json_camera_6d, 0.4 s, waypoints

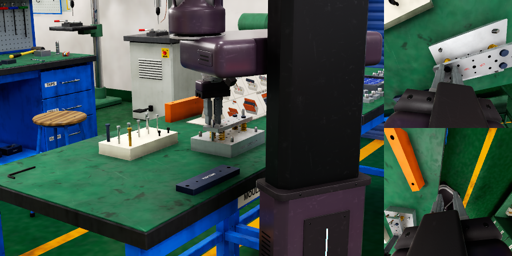R 496 -152 1815, 1 97 25, 96 5 -26, 26. L 64 -25 1680, 1 97 25, 91 -11 39, 20. Base. Camera 487, -2 -97 -25
{"right": {"position": [0.496, -0.152, 1.815], "rotation": [0.268, -0.245, 0.932, 0.963, 0.055, -0.262], "gripper": 0.026}, "left": {"position": [0.064, -0.025, 1.680], "rotation": [-0.406, -0.221, 0.887, 0.914, -0.113, 0.390], "gripper": 0.020}, "base": [0.000, 0.000, 0.000]}

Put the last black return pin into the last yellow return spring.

{"right": {"position": [0.496, -0.152, 1.814], "rotation": [0.268, -0.245, 0.932, 0.963, 0.055, -0.262], "gripper": 0.026}, "left": {"position": [0.039, -0.051, 1.672], "rotation": [-0.432, -0.219, 0.875, 0.902, -0.119, 0.415], "gripper": 0.025}, "base": [0.000, 0.000, 0.000]}
